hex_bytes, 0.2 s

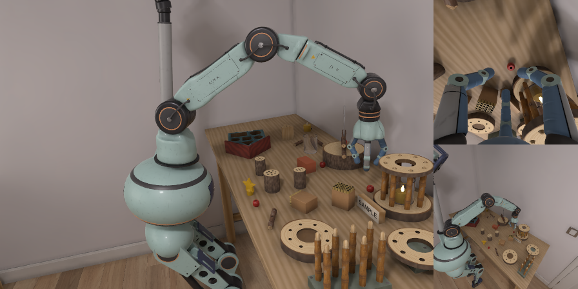R 434 483 948, 0 100 1, 57 1 -82, 47, tips 0 -31 147, 27 16 147, -27 16 147. Base. Camera 584, -4 35 93, 99 12 0

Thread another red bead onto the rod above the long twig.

7D68538277FF817851AB6800800800800800800800800800800800800
